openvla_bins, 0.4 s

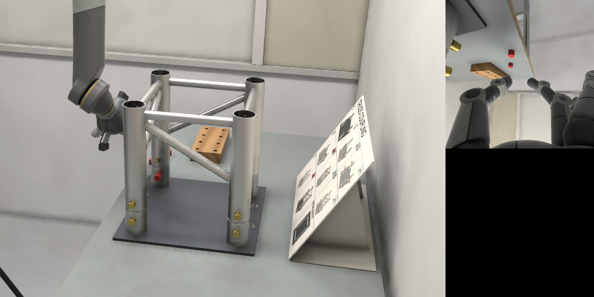R -243 -39 1719, 30 35 89, -90 -22 39, 30, tips 0 -28 176, 30 124 157, 0 26 178, -30 123 159. Base. Camera 775, 4 -91 -41

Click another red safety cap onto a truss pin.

147 155 154 136 159 146 50 128 128 128 128 128 128 128 128 128 128 128 128 128 128 128
